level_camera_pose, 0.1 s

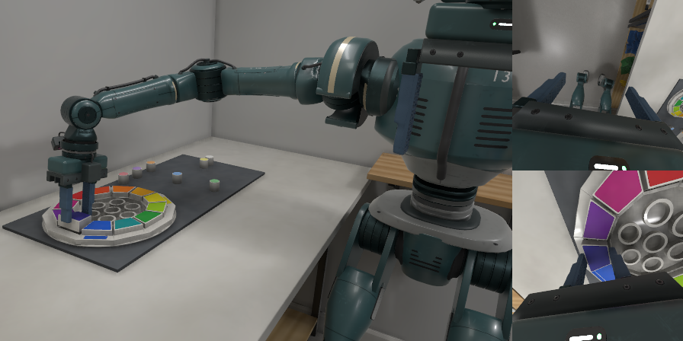R -344 380 759, -6 99 -13, 42 14 89, 41. L 198 88 343, 0 100 0, -85 0 52, 110. Base. Camera 1215, 2 32 95, 100 -7 0
R414595440494599487542514589041 L550522336500600500415500552110 B500500500

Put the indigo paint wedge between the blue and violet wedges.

R414597440498600495543505590031
